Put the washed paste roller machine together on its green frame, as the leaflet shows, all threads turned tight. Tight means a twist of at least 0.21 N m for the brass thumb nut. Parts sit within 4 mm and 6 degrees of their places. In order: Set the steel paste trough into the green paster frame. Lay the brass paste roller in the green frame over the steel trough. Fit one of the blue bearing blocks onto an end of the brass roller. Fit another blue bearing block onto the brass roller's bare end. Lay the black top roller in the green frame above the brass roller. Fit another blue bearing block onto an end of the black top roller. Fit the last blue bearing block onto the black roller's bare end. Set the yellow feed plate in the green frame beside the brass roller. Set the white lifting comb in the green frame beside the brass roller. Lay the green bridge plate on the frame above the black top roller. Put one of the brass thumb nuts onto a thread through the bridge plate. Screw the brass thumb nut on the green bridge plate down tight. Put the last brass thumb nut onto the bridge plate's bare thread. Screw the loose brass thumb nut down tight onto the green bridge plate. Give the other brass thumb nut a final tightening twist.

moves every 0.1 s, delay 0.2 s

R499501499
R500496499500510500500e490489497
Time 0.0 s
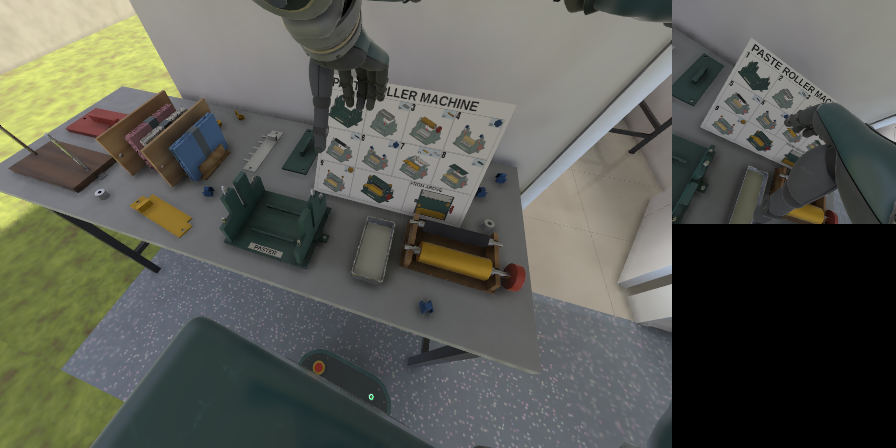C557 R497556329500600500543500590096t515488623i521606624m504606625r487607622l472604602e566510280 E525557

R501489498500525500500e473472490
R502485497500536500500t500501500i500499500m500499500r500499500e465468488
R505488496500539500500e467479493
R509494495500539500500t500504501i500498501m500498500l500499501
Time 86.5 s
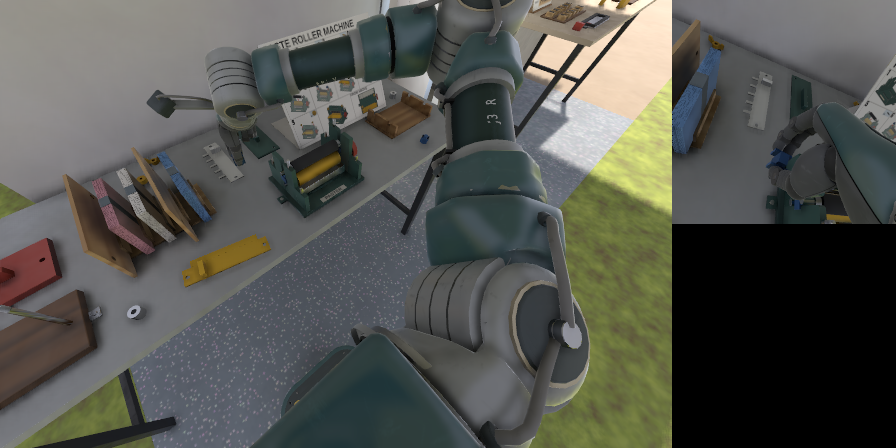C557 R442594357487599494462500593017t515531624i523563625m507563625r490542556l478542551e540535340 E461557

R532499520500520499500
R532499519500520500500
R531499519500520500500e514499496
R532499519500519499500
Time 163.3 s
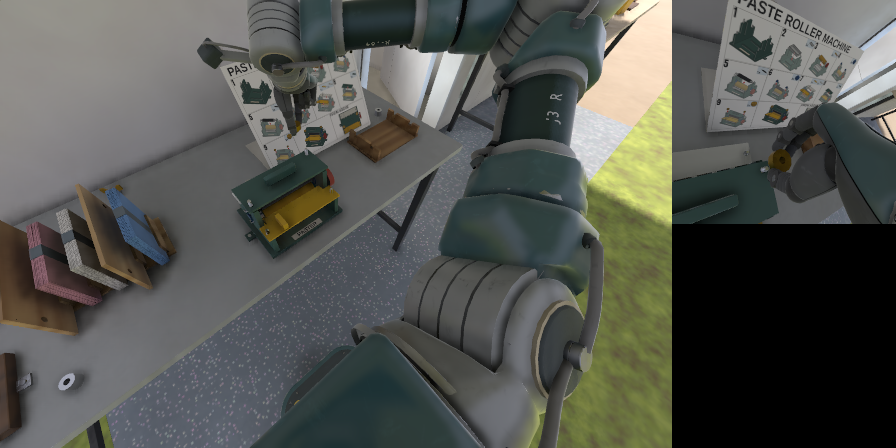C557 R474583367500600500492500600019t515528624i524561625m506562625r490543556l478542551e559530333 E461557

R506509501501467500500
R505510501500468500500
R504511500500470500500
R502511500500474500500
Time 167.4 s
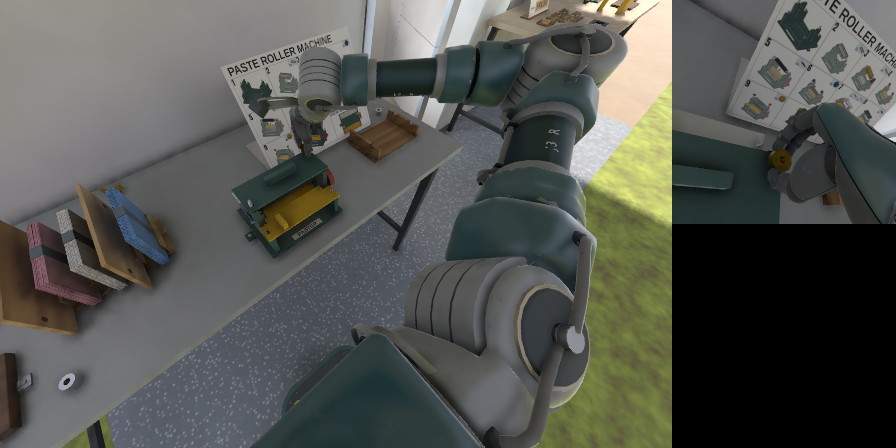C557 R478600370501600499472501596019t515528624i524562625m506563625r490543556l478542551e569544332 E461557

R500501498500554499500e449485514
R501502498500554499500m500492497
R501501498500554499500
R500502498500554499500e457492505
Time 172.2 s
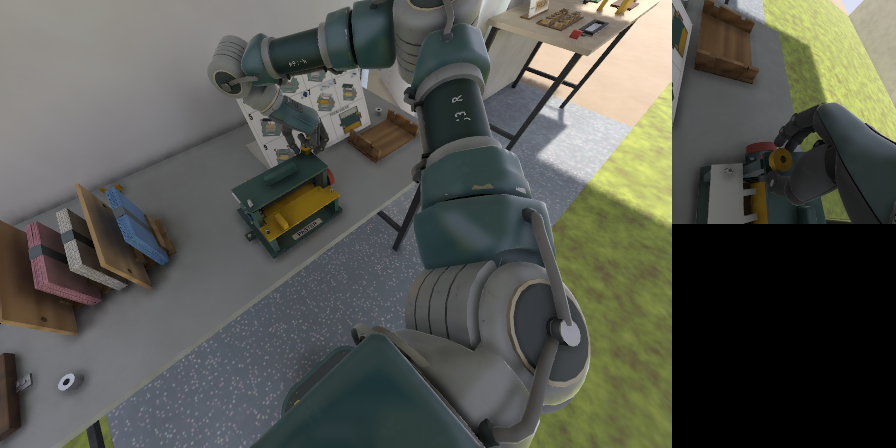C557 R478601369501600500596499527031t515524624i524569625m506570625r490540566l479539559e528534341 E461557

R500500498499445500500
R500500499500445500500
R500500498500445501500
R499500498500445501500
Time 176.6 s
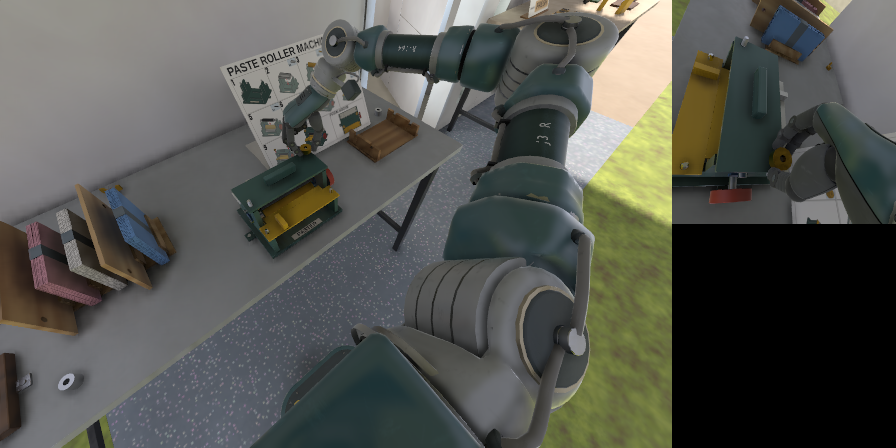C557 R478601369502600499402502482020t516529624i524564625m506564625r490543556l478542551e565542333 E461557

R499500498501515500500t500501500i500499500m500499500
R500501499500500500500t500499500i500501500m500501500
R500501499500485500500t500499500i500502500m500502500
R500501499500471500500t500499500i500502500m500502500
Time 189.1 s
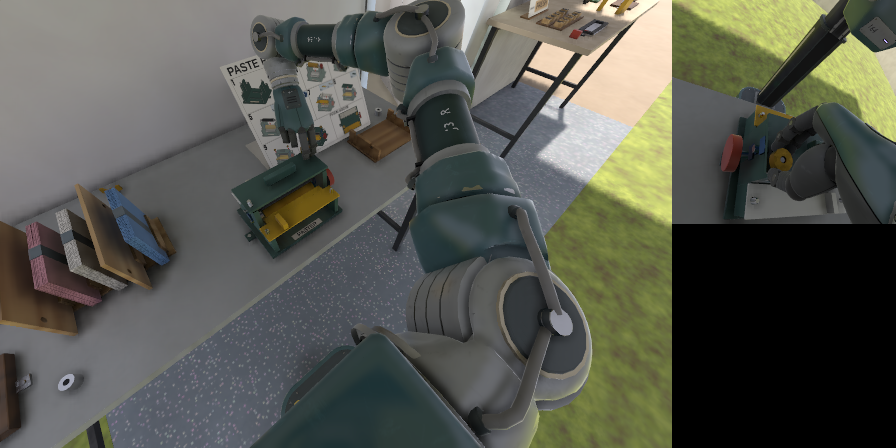C557 R478601369501600500533499406019t515529625i525561626m506564626r490543556l478542551e528541342 E461557

R500500499502557501500
R500500499502557500500
R500500499501557500500
R500500500501555501500
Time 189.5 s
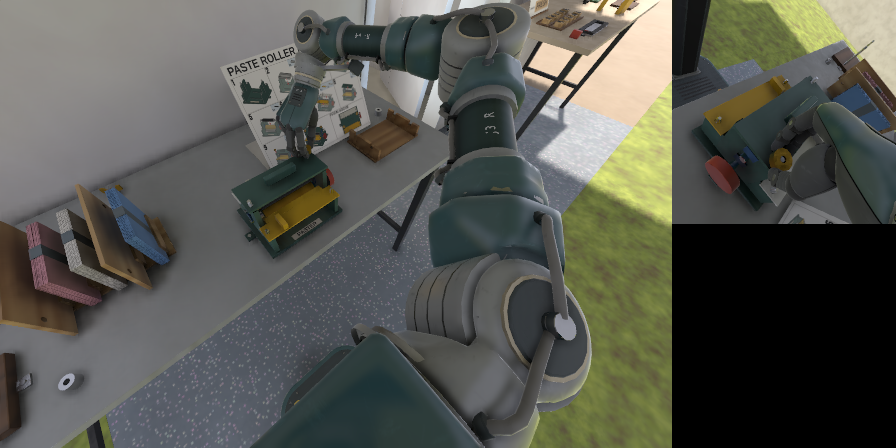C557 R478601369501600499452500412019t515529624i525562626m506564626r490543556l478542551e548542340 E461557

R500500500502552501500
R499500499502544500500t502518495i498492497
R499500499501535500500t501514496i498493497m500492497e520505489
R500500500501521500500t500505499i499497499m500497499
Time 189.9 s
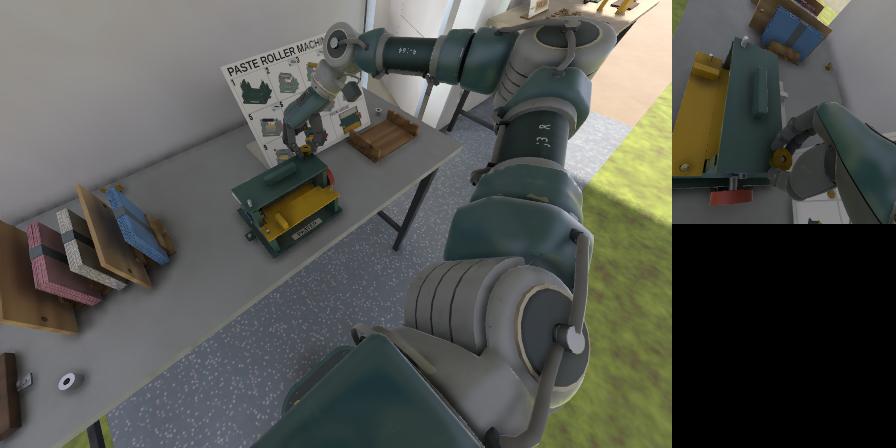C557 R478601369501600499401501483019t515529624i525562626m506564626r490543556l478542551e568543332 E461557

R500501500501507500500t500500499i500501500m500501500
R500501499501491500500t500499500i500501500m500501500
R500501499500477500500t500499500i500502500m500502500
R500501499500462499500t499498500i500502500m500503500e479504513
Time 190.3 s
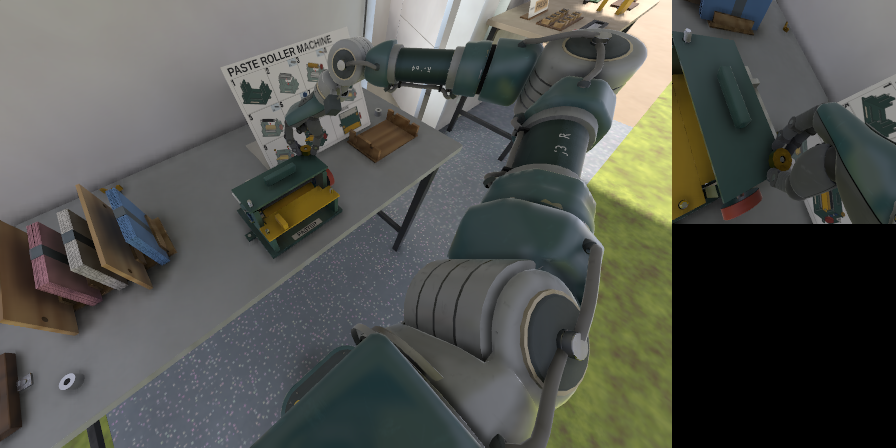C557 R478602370500600500401500516021t516528625i524563626m506565626r490543556l478542551e573544329 E461557

R500501499500451499500t499496500i500505500m500505500r500500501l500500501
R500501499499446500500i499506500r500500503l501498503
R500501499499446500500t500498500m500503500r500499504l501497504
R499501498499446500500r500498507l500499504
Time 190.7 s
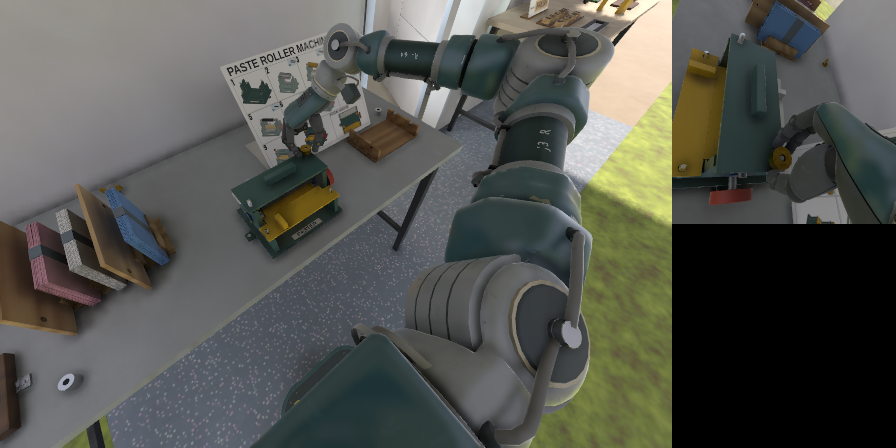C557 R478601370501600501405501467028t515525625i525567626m506568626r490543556l478542551e565545334 E461557

R499501498500445500500i500499499m501501499l500500503e448497514
R500501498500445499500r500501503l500500503
R500500499500445499500r500500502
R500500499500446499500m500499500e457495503
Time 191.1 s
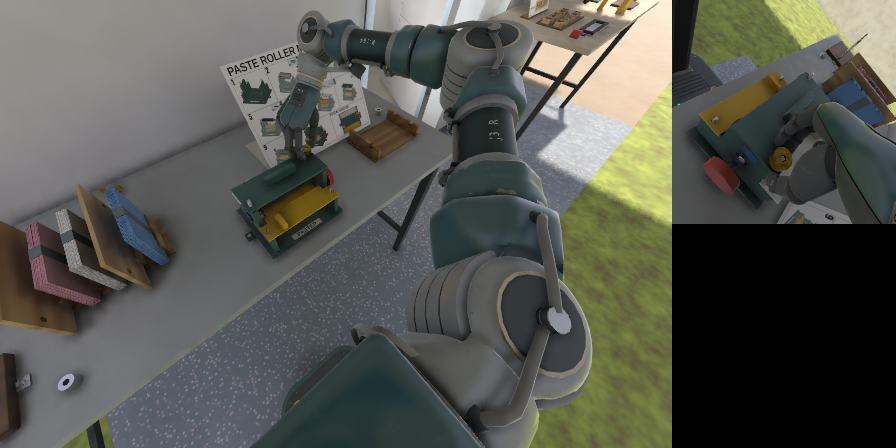C557 R478601369500600500457500410033t515523625i524571626m506570625r490541563l478540556e545545341 E461557

R500500499500446499500l501500501
R500499499501445499500e473489498
R500500499501445499500r500500501e480485497
R500500499500445499500l500499501
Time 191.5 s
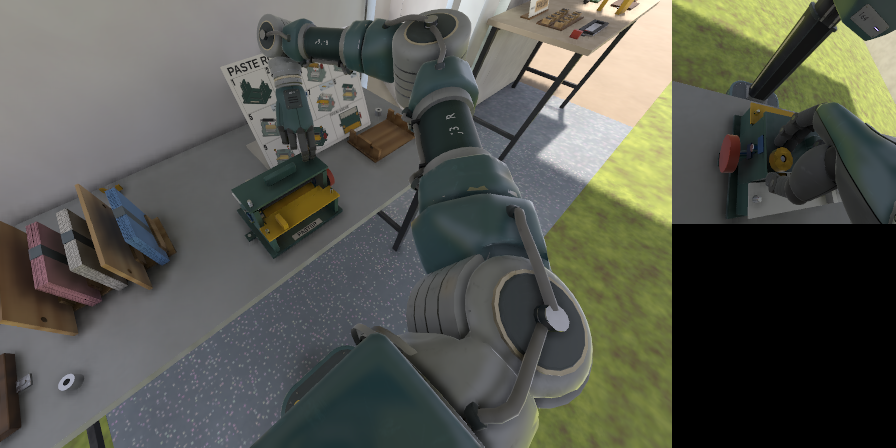C557 R478601369500600499533500406032t515523625i524570625m507570625r490541565l478540558e528544343 E461557

R500500499500446499500e498485496
R500500499500446500500
R500500498500446500500
R500500498500446500500l501500500
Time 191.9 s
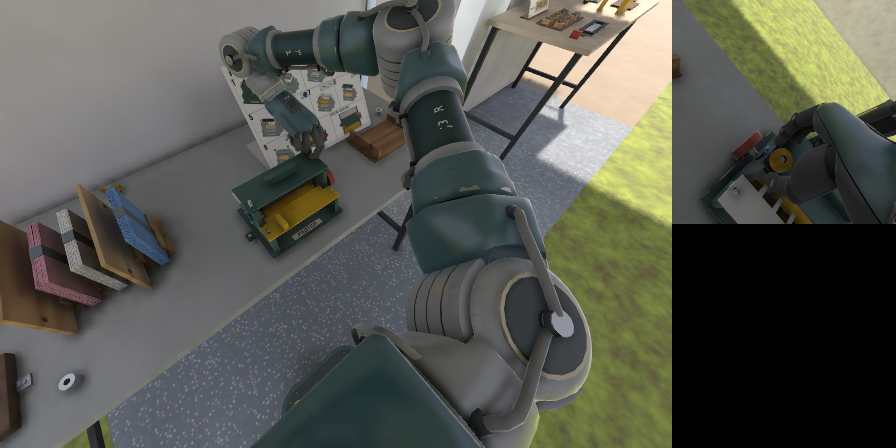C557 R478602370501600500591499458032t515523625i524570625m507570625r490541566l478539559e523538342 E461557

R500500499500446500500e524487496
R500500499499446500500
R499500498499446500500t500501500
R499500498500446500500
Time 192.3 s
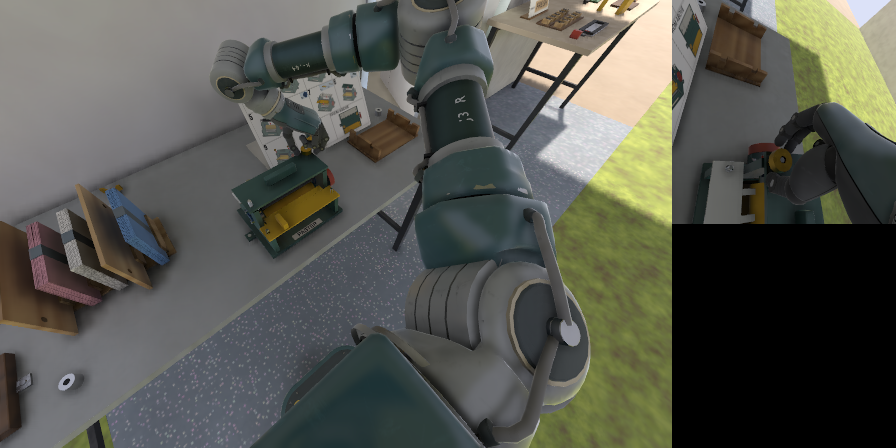C557 R478602370500600500594499535032t515523625i524570625m507570625r490541566l479539559e531533341 E461557

R500500498500446500500
R500500498500446500500
R500500499500448501500t499503500i500499501m500498501
R500500499500455501500t499505500i500497501m500496501e544522487
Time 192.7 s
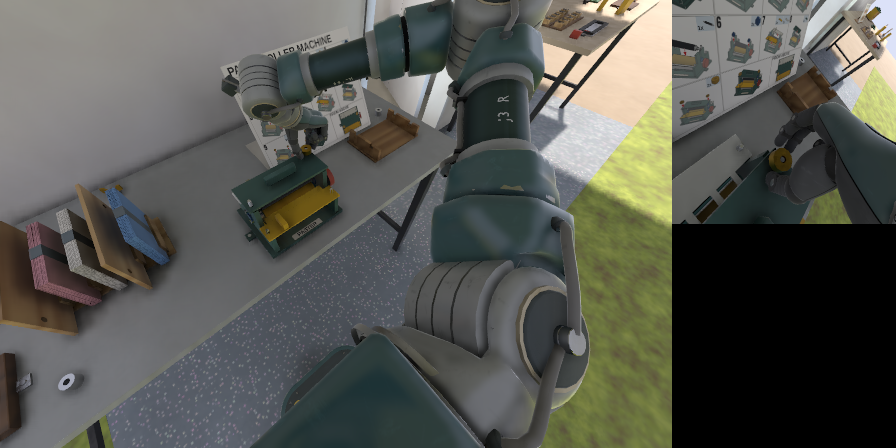C557 R478602370501600500541500591031t516524625i524570625m507570625r490541566l479539559e547533338 E461557

R500500499500466500500t500505500i500495500m500495500
R501501499500480500500t500505500i500493500m500494500
R500500499t500500499i500494500m500494500
Rt500503499i500498499m500498499
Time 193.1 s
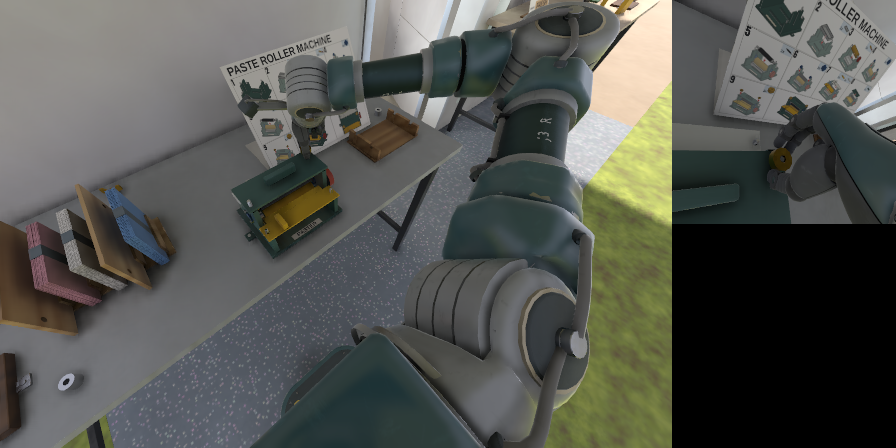C557 R477601369501600500477500597024t515528625i524567626m507566626r490541566l479539559e565540333 E461557

Rt501510497i499496498m499496497r500500498l500500499
R500500498500502500500t501517496i499494498m499494497r500500497l500500497
R499500499500512500500t502524492i498489496m499490495r500500497l501500497
R499500499500524500500t503524492i498488496m500489495r500500497l501501497
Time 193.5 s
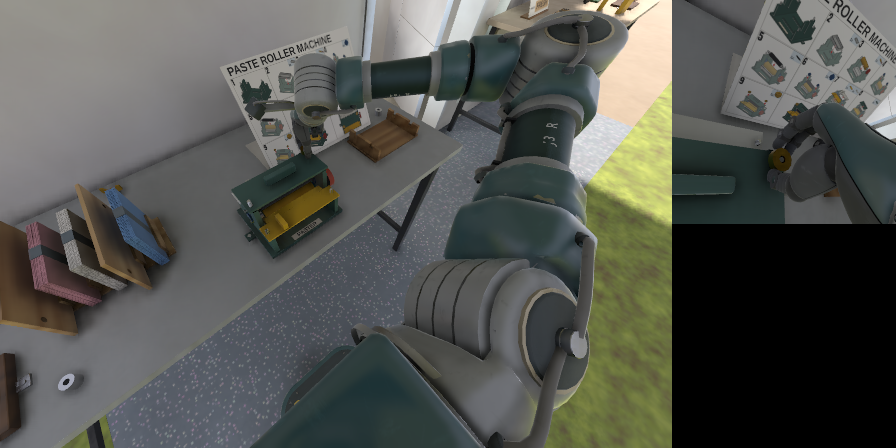C557 R478602370501600500470500596021t515528624i524565625m506564625r490541566l479539559e567541332 E461557

R499500499500538500500t503519494i498490497m500491497r500500497
R499500500500550500500t505522492i498489497m500490496r500500497l500500498
R499500500501556499500t505525491i498488496m500489495r500500497l500500498
R500500500501557499500t505526490l500501498
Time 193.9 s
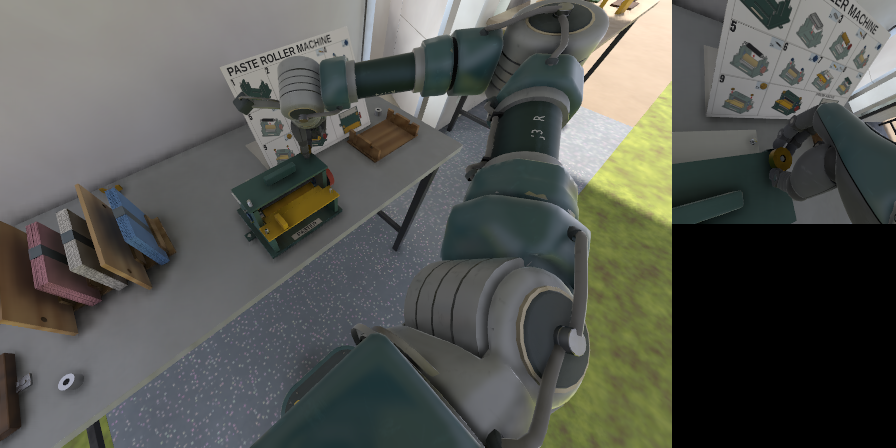C557 R478602369501600500493500600019t513530624i524564625m506563625r490540562l479540556e559539336 E461557

R500500500501557499500i498488496r500501497l500501498
R500500499500557499500t506526490l500501498e456493504
R500500499500557499500e460491501
R500500500501557499500i498487496m499488495r500501498l500501499e465492499
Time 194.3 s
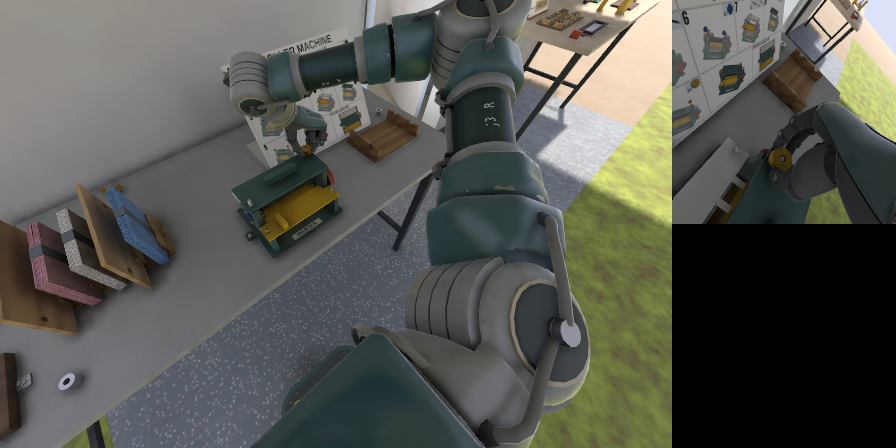C557 R478602370500600500573500568019t513530624i524564625m507563625r490541559l478540553e539537341 E461557

R500500500501557499500
R501499500501557500500
R501500499501557500500e490512503
R501500499500557500500
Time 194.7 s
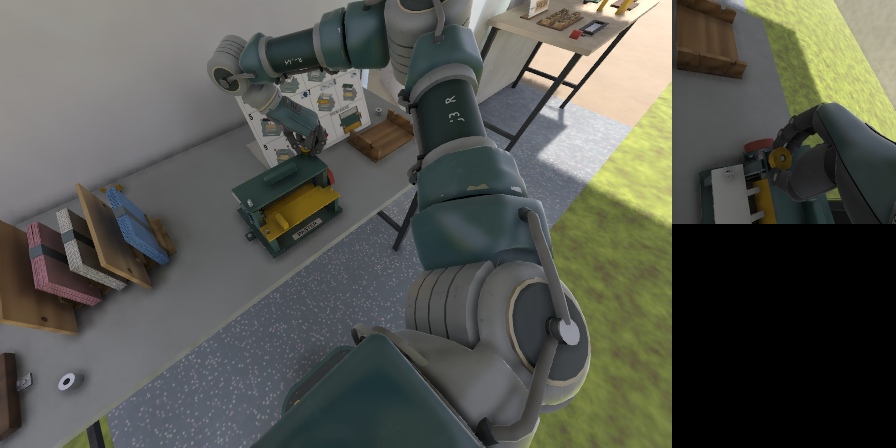C557 R478602369501600500600499493018t514531624i524564625m506563625r490542556l478542551e525535341 E461557

R501500499500557500500
R501500499500557500500
R501500499500557500500e523505501
R501500499500556500500
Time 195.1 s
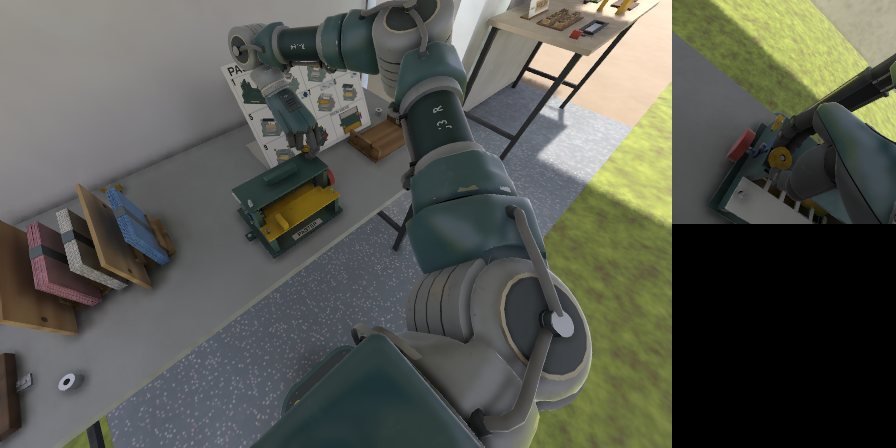C557 R477602369500600500563500423018t514531624i524564625m506563625r490542556l478542551e523540342 E461557

R501500498500548500500
R501499498500537500500
R501499498500522500500t507526490r500501500
hold
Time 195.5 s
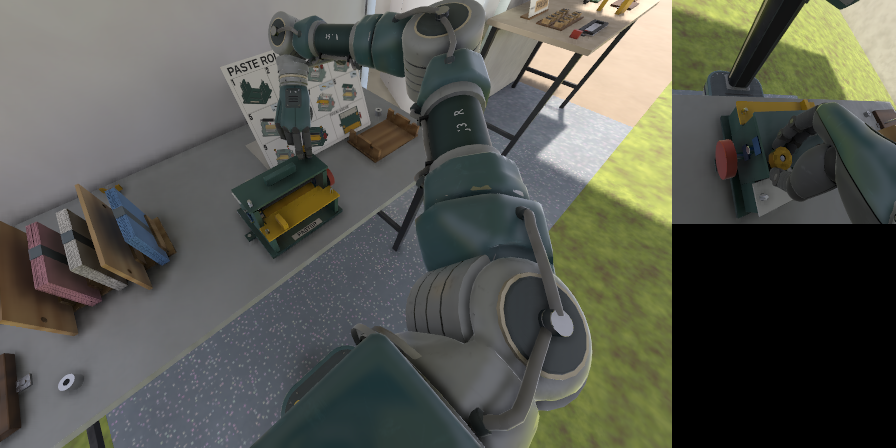C557 R477602369501600500492500400018t513531624i524564625m506563625r490542556l478542551e534542342 E461557

hold
R500500498500507500500
R501500498500515500500t507529489i497485495m499488495
R501499498501523501500t507530488i497484494m499488495
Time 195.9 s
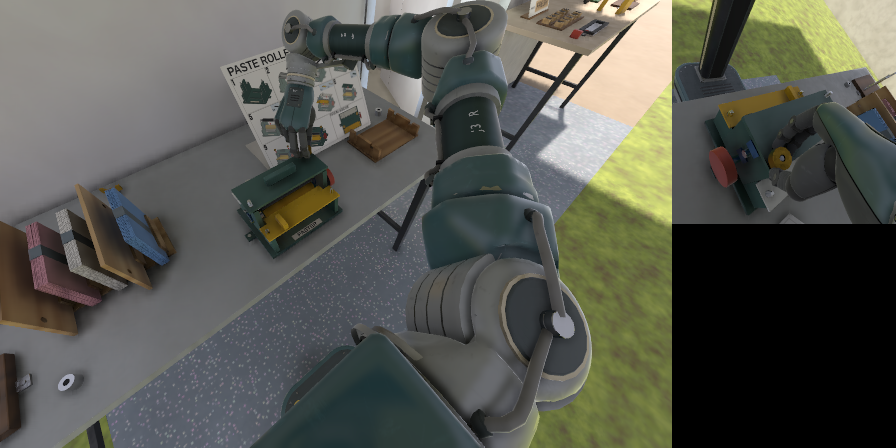C557 R477601369501600500473500404018t514530624i524564625m506563625r490543556l478542551e539542342 E461557

R501500498501527500500
R500500498500525500500
R500500498500520500500
R500499498500512501500
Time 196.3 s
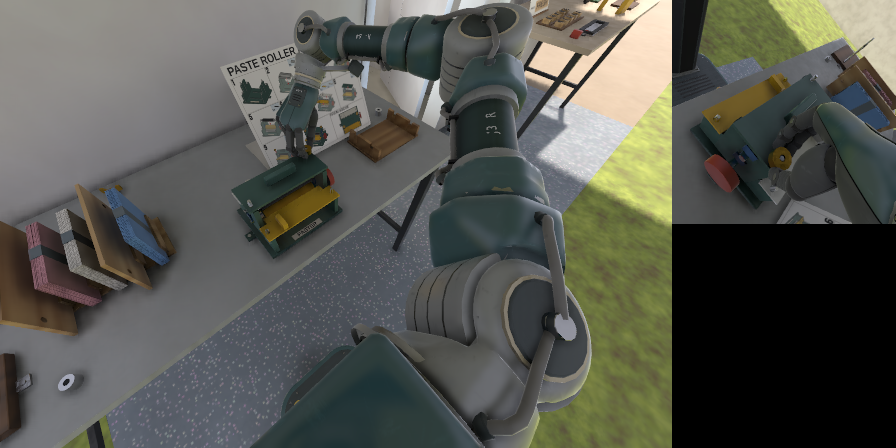C557 R477602369501600500447501415018t515530624i524564625m505562625r490543556l478542551e547542340 E461557

hold
hold
R500499498500513500500
R500499498500525500500
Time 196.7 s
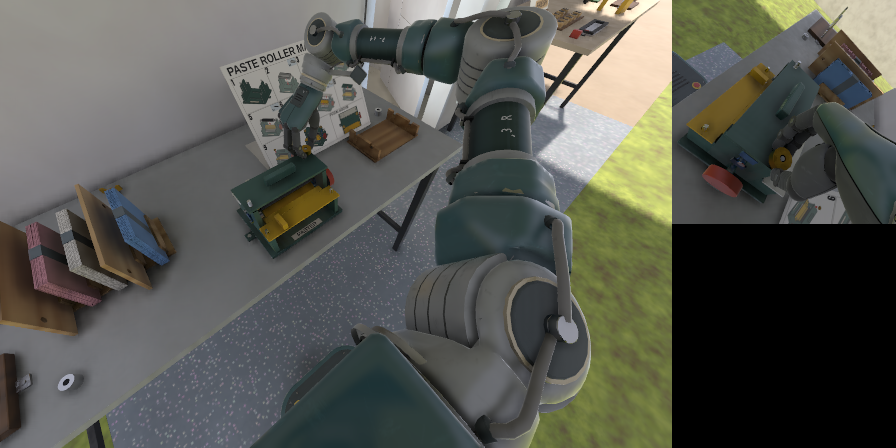C557 R477602369501600500432500426018t512531624i524563625m505563625r490543556l478542551e552542339 E461557

R500499498501530500500t511530488
R499499499501529500500t514530488m500486494
R499499499500519500500
hold
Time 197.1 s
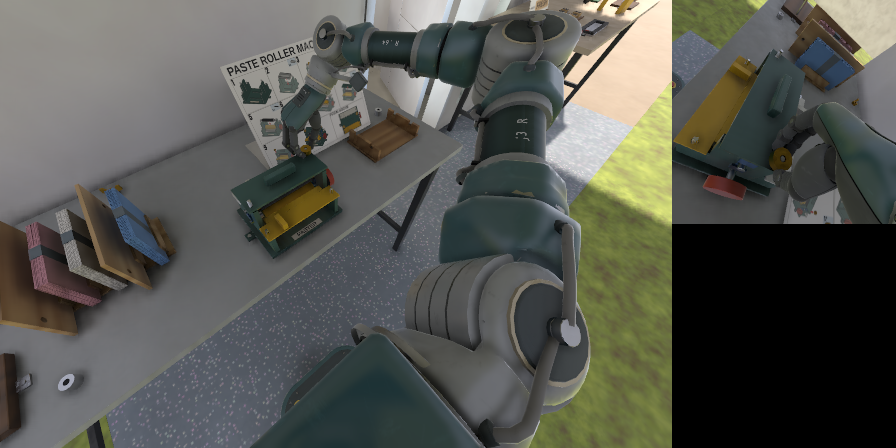C557 R478602369501600500415501447017t509531623i524562625m505564625r490543556l478542551e559542336 E461557

Rt517530487i496485494m500489495
hold
Rt514523492i497488496m500492497
Rt505508499i499496499m500497499
Rt500499500i501500500m500501500
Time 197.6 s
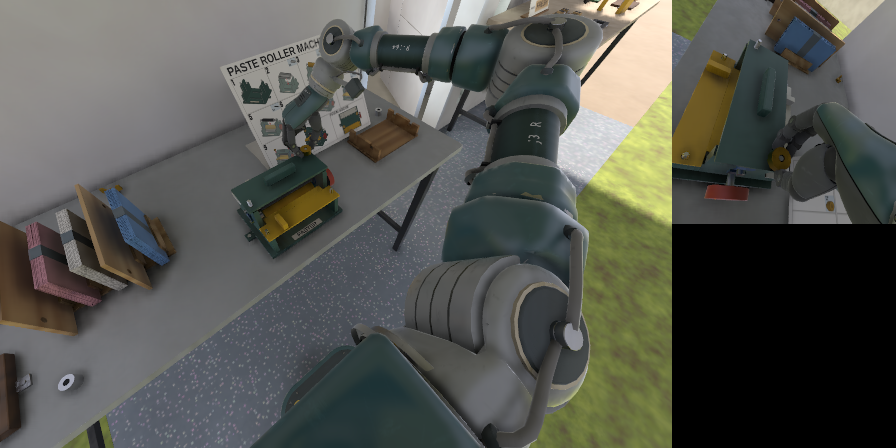C557 R477602370501600499408500462016t508531623i524563625m505561625r490543556l478542551e563543334 E461557

R500500498501501500500t500499500i500501500
R501500498t501499500i500502500m500502500
Rt501498500i500503500m500502500
Rt503494500i500506500m500506500r500499501l500499501
Rt506493500i499506500m501508500r500499504l500500503
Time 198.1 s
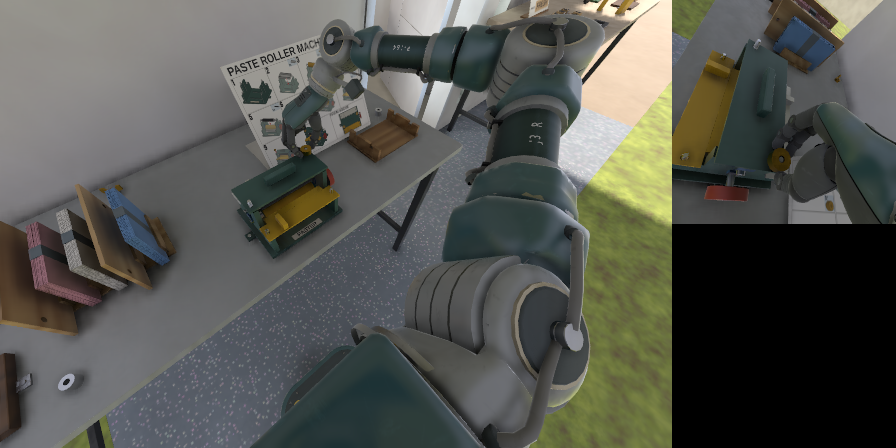C557 R477601370501600500407501462021t506529624i525565625m505563625r490543556l478542551e563543334 E461557

Rt506496500i499503500m501506500l500499503
Rm501502500r500499507l501498506
Rt502500500r500499505
Rr500499504l500500503
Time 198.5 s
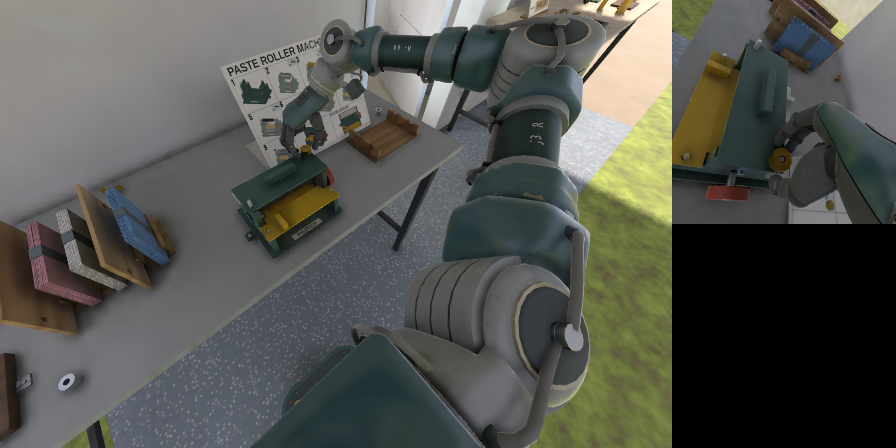C557 R478601369501600500407501462034t512522624i524571625m506571625r490542559l478541554e563543334 E461557

R500500498500498500500l500500502
R500499498500490500500t501501500r500500502
R500500498500480500500
R500500499500469500500
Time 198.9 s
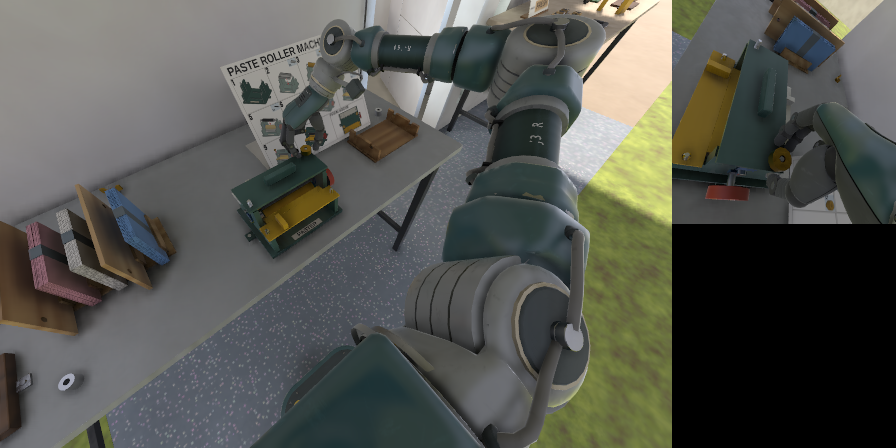C557 R478601369501600500408501462034t514522624i524571625m507571625r490540565l478540558e563543334 E461557

R500501499500463500500e466497512
R499500499499466500500
R499500498499473500500
R500500498500485500500
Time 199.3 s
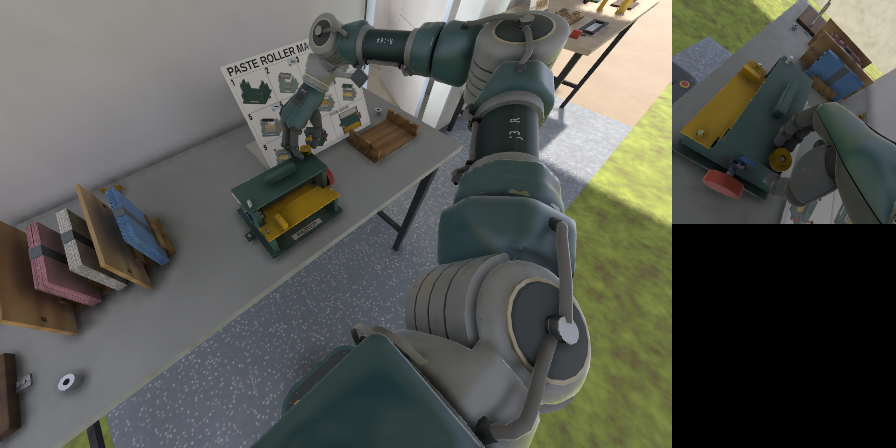C557 R478601369500600500430500428033t515523624i524571625m507571625r490540566l478539559e553542338 E461557

hold
hold
R500501499500500499500t500501500i499498500m500498500
Rt500503500i499496500m500496500
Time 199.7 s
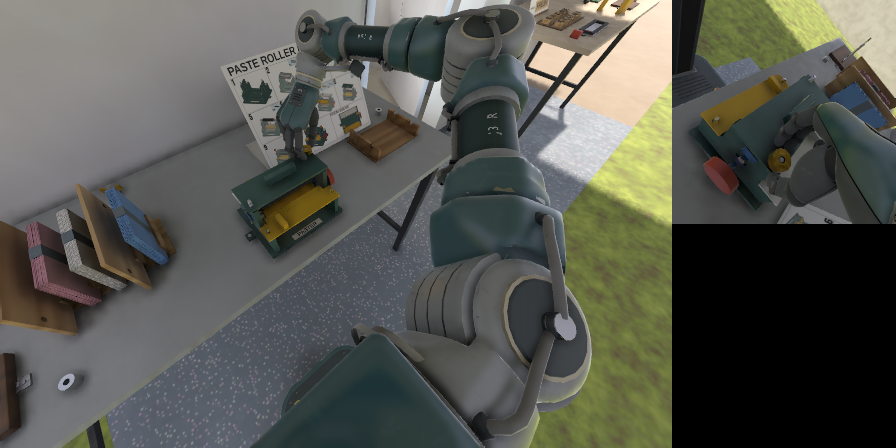C557 R478601369500600500450500413033t515523624i524571625m507571625r490540566l478539559e547542340 E461557

Rm500496500
R500500498t500503500i500496500m500496500
Rt500503500i500496500m500496500
Ri500496500m500496500
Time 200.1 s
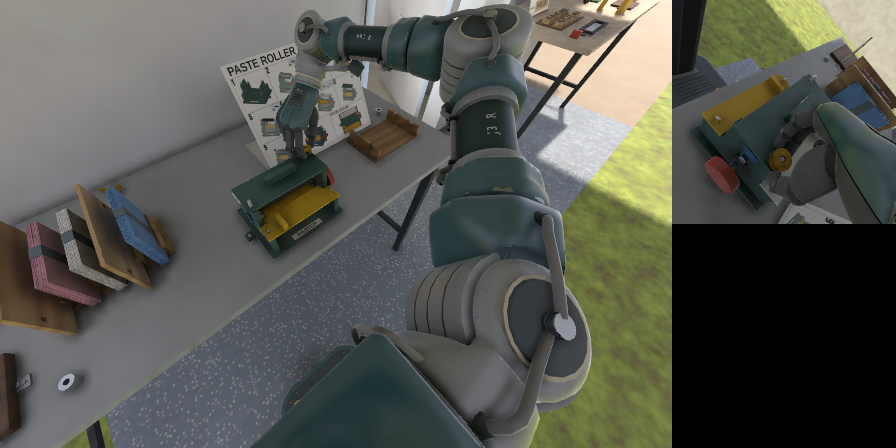C557 R478601369501600500450500413027t515525624i523567625m507568625r490540566l478539559e546542340 E461557

Rt500500501i500496500m499500500
R500500499t501509498i500496499m499496498r500500499l500500499
Rt502521494i499491497m499490496r500500497l501500497
Rt502522493i498491497m500490496
Rt502518494i498491497r500500497l501501497
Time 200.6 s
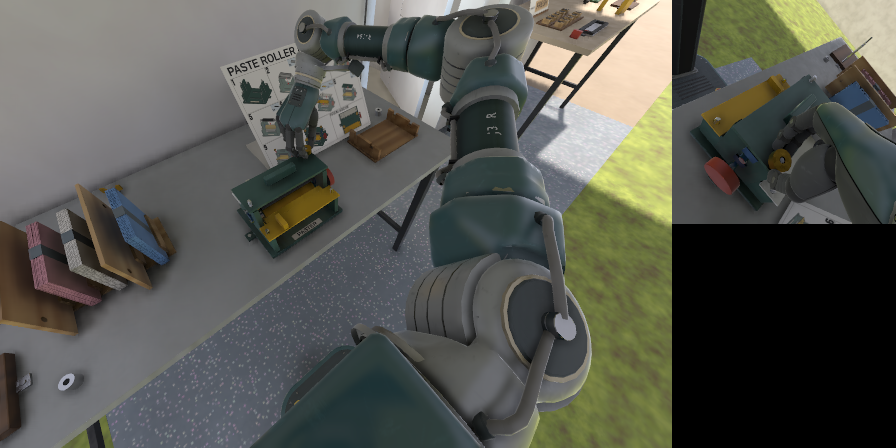C557 R478601369501600500450500413021t515528624i524564625m506564625r490540566l478539559e546542340 E461557

Rt502520494i498489497m500490497r500500497
R500500498500501500500l500500498
R500500498500508500500r500500497l500500498
R500500499501516500500
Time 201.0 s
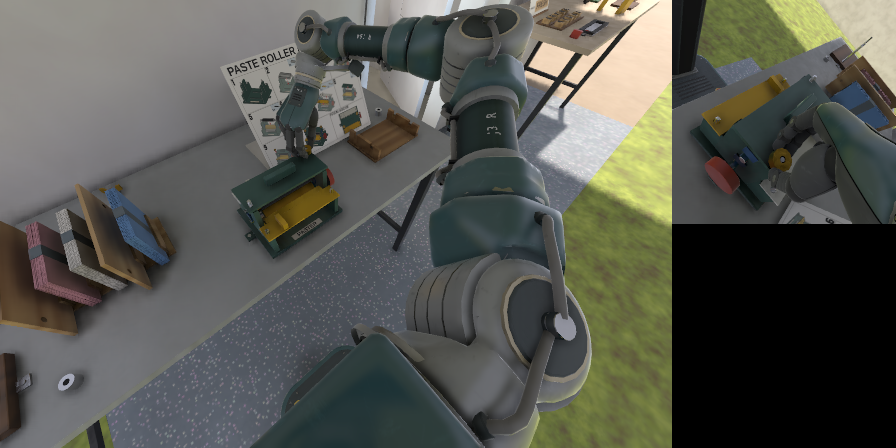C557 R478601369501600500450500413019t515529624i524563625m506563625r491540562l479540555e546542340 E461557

R500500499501525500500t503523492i498489496m500490496r499500497l500501498
R500500499501531500500t505526490i498487495m500488494l500501498
R500500499500529501500t507528489i498486495m500486494r500501498
R499500499501522501500t510529489l500501499
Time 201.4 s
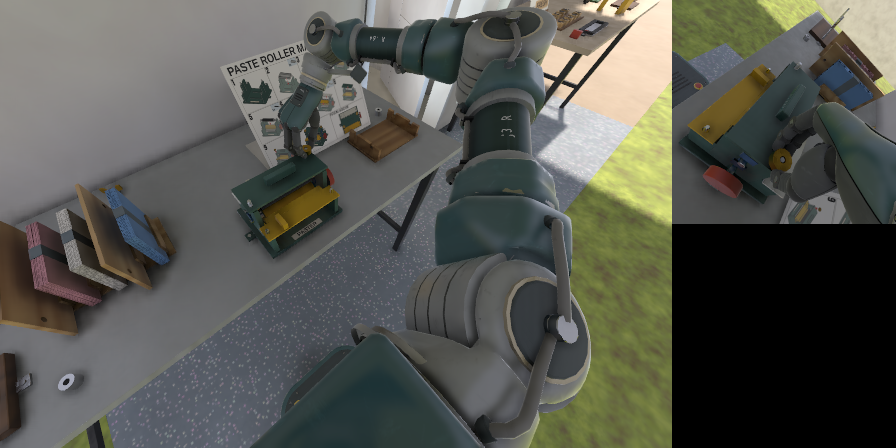C557 R478601369501600500429501430019t511529624i524562625m506563625r490540558l479541553e552542339 E461557

R499500499501512500500t512528489m499484493r500501499l500501499
Rt514528489r499501499
R500500499500501500500
Rt516529489r500501499
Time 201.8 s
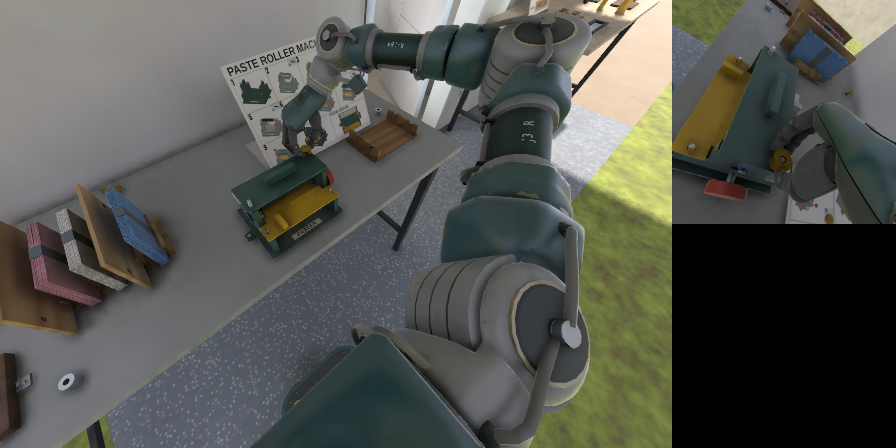C557 R477601369501600500413501450017t507530623i525561625m508564625r490541557l478542551e560543336 E461557

Rt512522493i497490497m498488495
Rt504508499i499497499m499496499
Rt500499500i500501500m500501500r500499500
Rt500499500m501501500
R500500499t501499500i500502500m501502500
Rt501498500i500502500m500502500
Rt502495500i500506500m500505500r500500502l500499501
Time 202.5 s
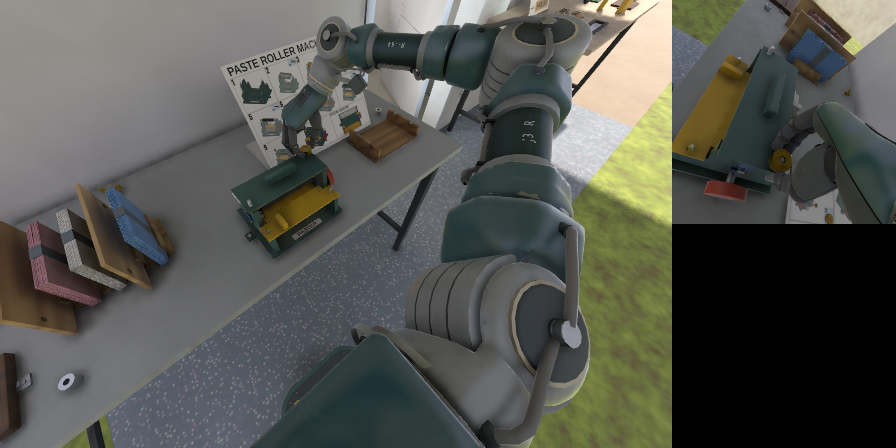C557 R478601369501600500413500451021t507528623i525563625m508566626r490541556l478542551e561543336 E461557

Rt505493500i499508500m499506499r500499504
Rt505495501m499504500r500499503l501498505
Rt505498501m499502500r500499506l500499503
Rl501498503
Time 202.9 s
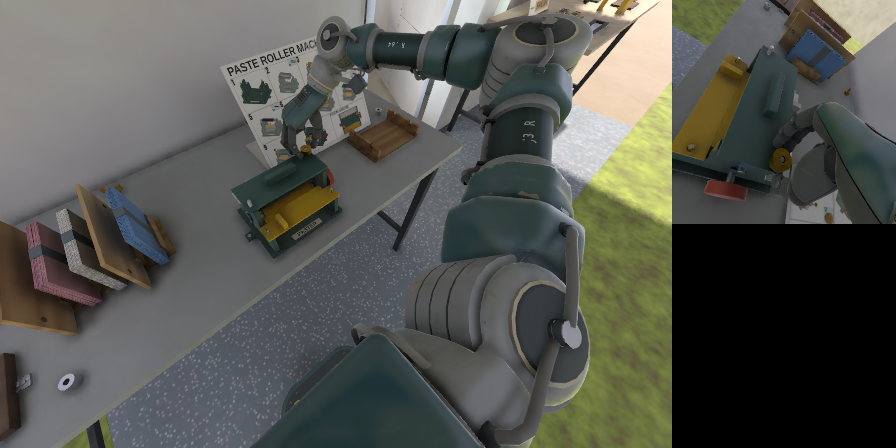C557 R478601369501600500413500451031t509523624i525569625m508571625r490541558l478541552e561543336 E461557

R500495499r500500504l501498503
R500489499t501500500l501499503
R499478499r500500502e500490498
R499473499
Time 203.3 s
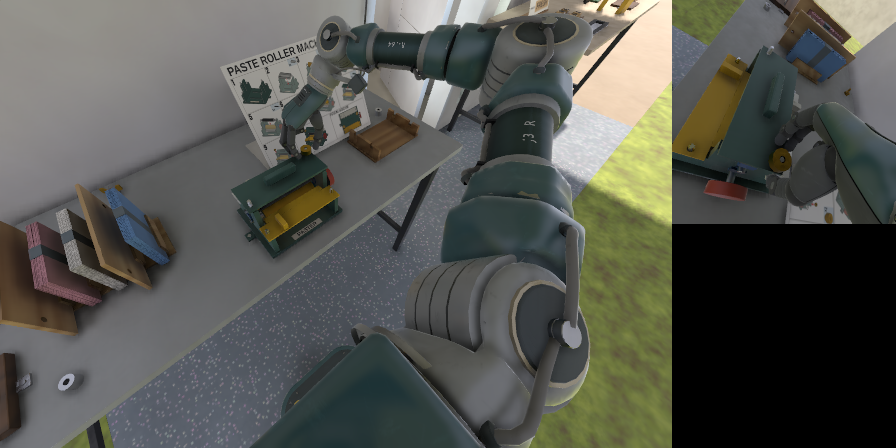C557 R478600369501600500413500451036t514521624i524572625m507572625r490540564l479538556e561543336 E461557

R499480498l500500501
R500493498
Rl500501501
hold
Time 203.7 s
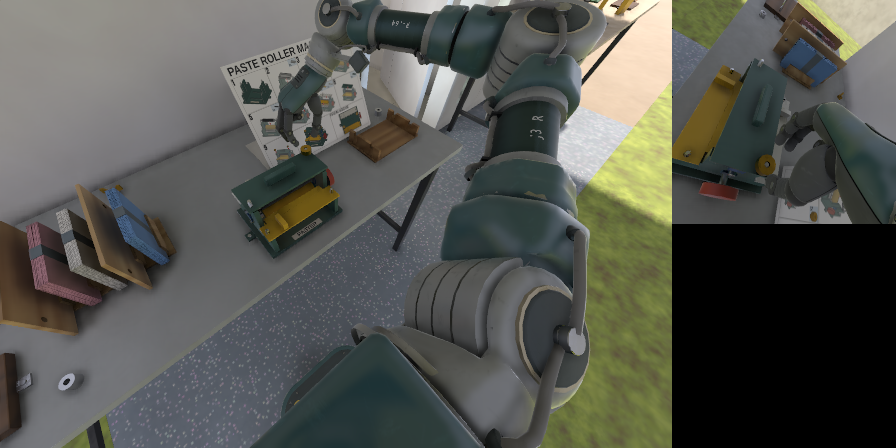C557 R477592369500600500413500451036t515521624i524572625m507573625r490540566l479538558e561539335 E461557

B502500500
B508500500
B519501500
B532501500
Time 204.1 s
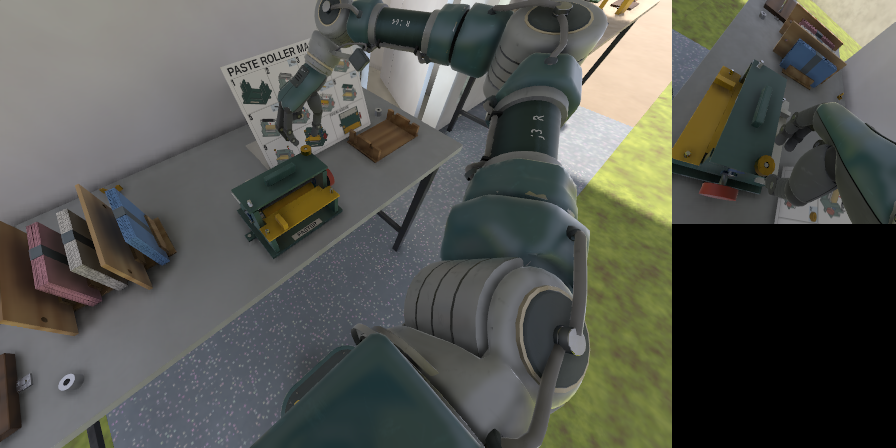C557 R477591369501600500413500451036t515521624i524572625m507573625r490540566l479539559e561539335 E461557

B541501500
B544500500
B541500500
B532501500
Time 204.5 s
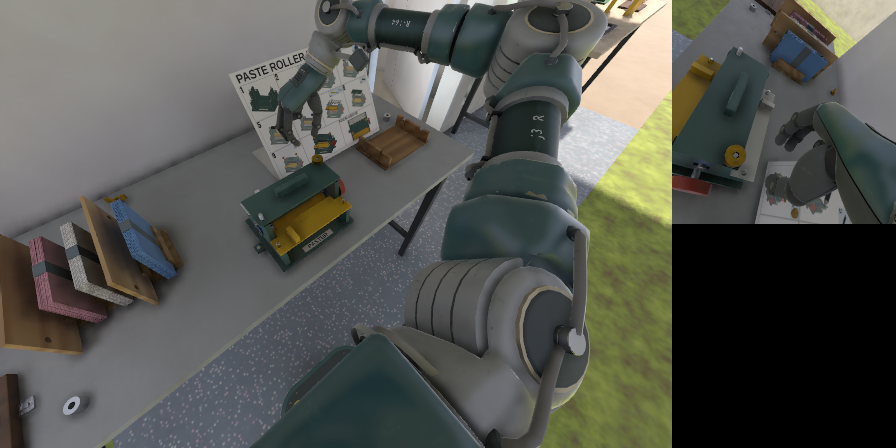C557 R478591369501600500413500451036t515521624i524572625m507573625r490540566l479539559e562539333 E461557

B520501500
hold
hold
hold
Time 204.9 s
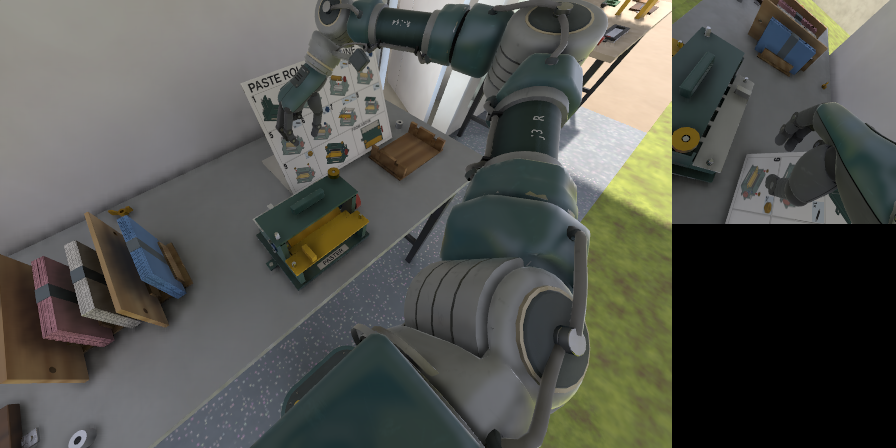C557 R478591369501600500413501451036t515521624i524572625m507573625r490540566l479539559e562539334 E461557

hold
hold
hold
hold
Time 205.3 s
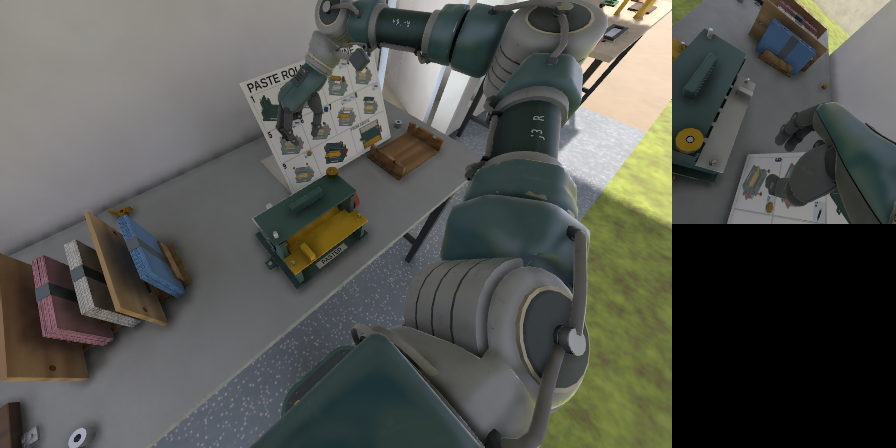C557 R478591369501600500413500451036t515521624i524572625m507573625r490540566l479539559e561539335 E461557

R502495490500484500500
R504489481500467500500
R503485477500459500500
R504484476500459500500
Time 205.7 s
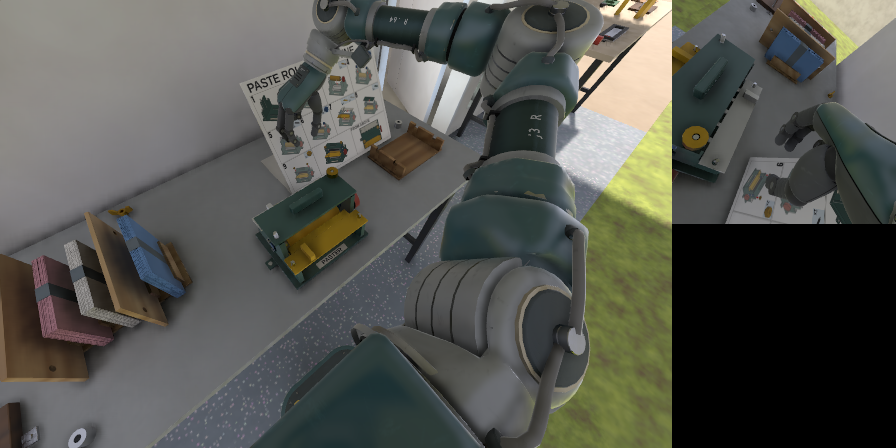C557 R478591368501600500417500444036t515521624i524572625m507573625r490540566l479539559e560539335 E461557

R503483477500459500500
R502483480500459500500e475489505
R500485484500459499500e472487504
R498485487500459499500e470488504
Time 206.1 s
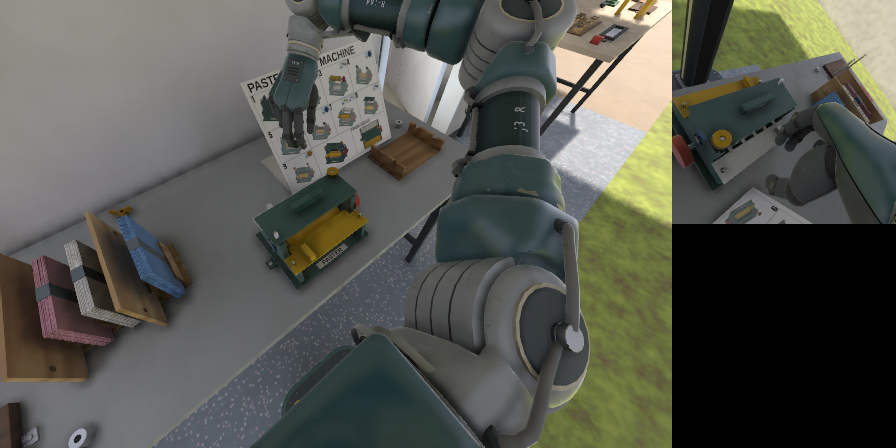C557 R480583358500600501469501405036t515521624i524572625m507573625r490540566l479539559e552537338 E461557

R497486491500459499500e470489503
R495487495500459500500e468475497
R493488499500460500500e463455487
R492487502500460499500e459449480
